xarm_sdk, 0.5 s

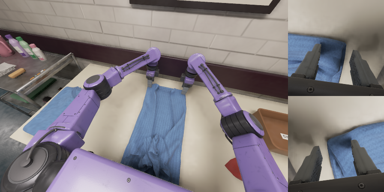R 647 -97 44, -1 0 -100, -100 0 1, 54. L 643 131 44, -1 0 -100, 100 0 -1, 54. Base. Head 17 52. Camera 123 22 558, 59 18 -78, 29 -96 0
right.set_servo_cartesian([646.8, -97.5, 43.8, 179.5, 0.0, -89.9])
right.set_gripper_position(491)
left.set_servo_cartesian([643.4, 130.9, 44.0, -179.5, 0.0, 89.8])
left.set_gripper_position(489)
base.move(0.0, 0.0, 0.0)
head.move(17.1, 51.5)

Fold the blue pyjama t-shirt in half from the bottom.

right.set_servo_cartesian([644.6, -96.8, 18.2, 175.8, -0.1, -90.0])
left.set_servo_cartesian([641.2, 130.9, 18.2, -176.3, -0.1, 89.8])
base.move(0.1, 0.0, 0.0)
